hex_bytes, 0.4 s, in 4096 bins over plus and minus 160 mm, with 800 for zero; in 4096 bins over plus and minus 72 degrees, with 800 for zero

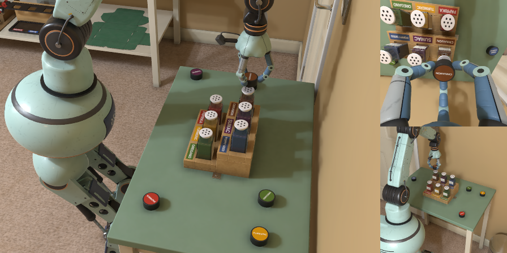R 170 743 1034, 0 100 0, 61 0 80, 39, tips 0 -27 146, 24 14 146, -25 14 146. Base. Camera 954, 0 67 74, 100 0 0

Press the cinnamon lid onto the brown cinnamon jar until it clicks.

807804951800800800D37800800800800800800800800800800800800
